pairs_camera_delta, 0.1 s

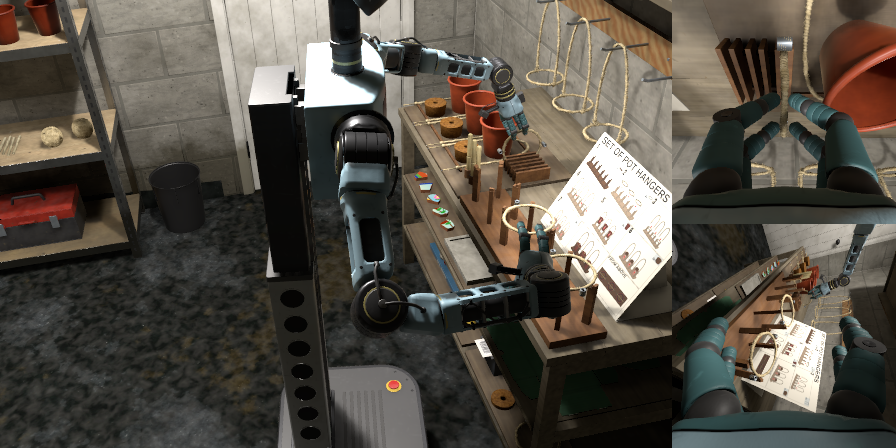R 387 71 1426, 5 -23 97, 14 -96 -24, 112, tips 19 -66 131, 19 66 131, -19 66 131, -19 -66 131. L 553 -281 2113, 40 70 59, -18 -57 80, 7, tips 18 12 131, 19 -12 131, -19 -12 131, -19 14 131. Base. Camera 1931, -7 -81 -59

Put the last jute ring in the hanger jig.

R: position x=+0 y=+0 z=+0 rotation rx=+0.1 ry=+0.0 rz=+0.0 thumb thumb_x=+0 thumb_y=+0 thumb_z=+0 index index_x=+0 index_y=+0 index_z=+0 middle middle_x=+0 middle_y=+0 middle_z=+0 ring ring_x=+0 ring_y=+0 ring_z=+0 | L: position x=+1 y=+2 z=+1 rotation rx=+0.1 ry=+0.0 rz=-0.1 grip=-7 thumb thumb_x=+0 thumb_y=-5 thumb_z=+0 index index_x=+0 index_y=+6 index_z=+0 middle middle_x=+0 middle_y=+5 middle_z=+0 ring ring_x=+0 ring_y=-4 ring_z=+1 | base forward=+0 left=+0 turn_left=+0.0
